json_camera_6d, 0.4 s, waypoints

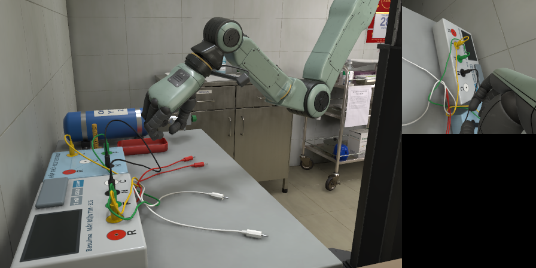R -85 3 813, -28 78 56, -66 27 -70, 10, tips 22 36 128, 23 77 130, 8 52 89, -13 49 80. Base. Camera 385, 0 -96 -29
{"arm": {"position": [-0.085, 0.003, 0.813], "rotation": [0.692, 0.573, -0.440, -0.665, 0.266, -0.698], "gripper": 0.010, "thumb": [0.022, 0.036, 0.128], "index": [0.023, 0.077, 0.130], "middle": [0.008, 0.052, 0.089], "ring": [-0.013, 0.049, 0.080]}, "base": [0.000, 0.000, 0.000]}

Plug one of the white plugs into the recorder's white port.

{"arm": {"position": [-0.019, 0.013, 0.810], "rotation": [0.825, 0.161, -0.542, -0.564, 0.300, -0.769], "gripper": 0.010, "thumb": [0.022, 0.035, 0.129], "index": [0.024, 0.077, 0.131], "middle": [0.008, 0.052, 0.089], "ring": [-0.013, 0.049, 0.080]}, "base": [0.000, 0.000, 0.000]}
